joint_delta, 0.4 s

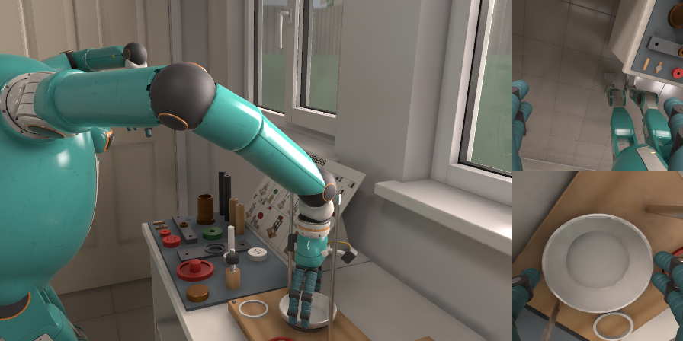R joints 76 92 -100 84 -72 54 -31, 397 -551 59, -1 2 -100, -84 -55 0, 111, tips 0 -66 145, 12 62 147, -12 62 147. L joints 86 80 -55 127 -75 95 -22, 358 234 287, 0 0 -100, 0 -100 0, 126, tips 0 75 145, 12 -74 147, -12 -74 147. Torso joints 473. Base. Camera -101 -1084 521, 55 79 -27, 82 -57 1

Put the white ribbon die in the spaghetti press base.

R512514507510498519502511t500495500i500506500m500506500 B500500500
